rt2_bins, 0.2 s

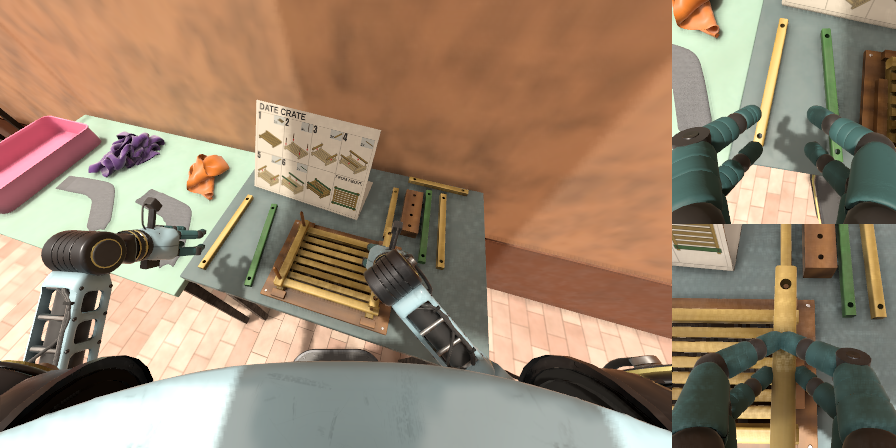R 368 -123 949, 54 -16 -83, -28 -96 0, 0, tips 19 -7 127, 19 3 126, -19 16 130, -19 -16 130. L 401 360 985, 57 -9 -82, -15 -99 0, 37, tips 19 27 131, 19 -27 131, -19 -28 131, -19 27 131. Base. Head 0 57. Camera 121 1 1488, 54 0 -84, 0 -100 0

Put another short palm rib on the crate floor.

0 127 128 110 128 128 128 255 128 128 128 128 128 128 128 128 128 128 128 128 128 128 128 128 128 128 169 128 128 128 128 128 128 128 128 128 128 128 128 128 128 128 128 128
